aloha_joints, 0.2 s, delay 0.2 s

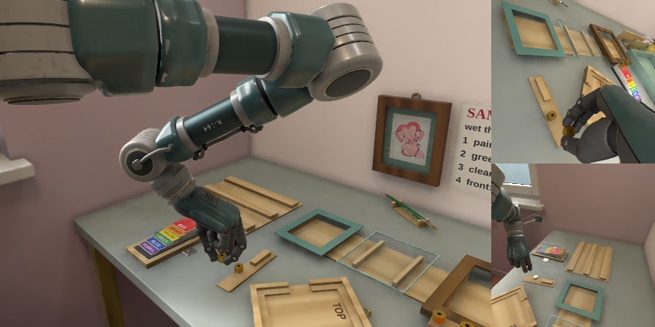R joints 77 73 -119 133 -127 101 -5, 275 -332 59, 0 1 -100, -27 -96 -1, 9, tips 15 35 125, 24 60 126, 6 59 126, -10 41 60, -21 40 55. Torso joints 742. Base. Camera -308 -279 449, 92 -17 -35, -19 -98 -4
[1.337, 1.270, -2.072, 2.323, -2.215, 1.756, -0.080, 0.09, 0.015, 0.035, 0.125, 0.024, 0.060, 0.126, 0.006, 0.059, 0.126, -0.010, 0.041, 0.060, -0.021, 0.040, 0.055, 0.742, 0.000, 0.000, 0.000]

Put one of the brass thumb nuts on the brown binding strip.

[1.459, 1.219, -2.067, 2.301, -2.289, 1.757, -0.410, 0.00, 0.015, 0.040, 0.124, 0.024, 0.057, 0.125, 0.006, 0.057, 0.125, -0.010, 0.041, 0.061, -0.022, 0.040, 0.055, 0.744, 0.000, 0.000, 0.000]
